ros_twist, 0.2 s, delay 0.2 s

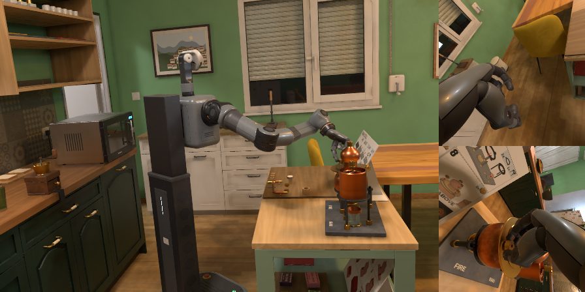R 383 -647 1005, -48 -24 -85, 45 -89 0, 19, tips 17 29 123, 25 64 124, 6 65 125, -14 42 56. L 522 351 1056, 0 0 -100, -100 9 0, 17, tips 17 -23 108, 26 -69 109, 6 -44 75, -13 -40 67. Base. Camera -1166 -1653 1464, 63 75 -20, 75 -65 -8

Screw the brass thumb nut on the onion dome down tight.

right_twist: {linear: {x: -0.007, y: 0.002, z: 0.009}, angular: {x: 0.08, y: -0.04, z: 1.59}}
right_gripper: {position: 0.024}
right_thumb: {thumb_x: -0.001, thumb_y: -0.007, thumb_z: 0.002}
right_index: {index_x: 0.000, index_y: 0.010, index_z: 0.000}
right_middle: {middle_x: 0.000, middle_y: 0.006, middle_z: 0.001}
right_ring: {ring_x: 0.000, ring_y: 0.000, ring_z: 0.000}
left_twist: {linear: {x: 0.000, y: 0.000, z: 0.000}, angular: {x: 0.00, y: 0.00, z: 0.00}}
left_gripper: {position: 0.017}
left_thumb: {thumb_x: 0.000, thumb_y: 0.000, thumb_z: 0.000}
left_index: {index_x: 0.000, index_y: 0.000, index_z: 0.000}
left_middle: {middle_x: 0.000, middle_y: 0.000, middle_z: 0.000}
left_ring: {ring_x: 0.000, ring_y: 0.000, ring_z: 0.000}
cmd_vel: {linear: {x: 0.000, y: 0.000}, angular: {z: -0.01}}
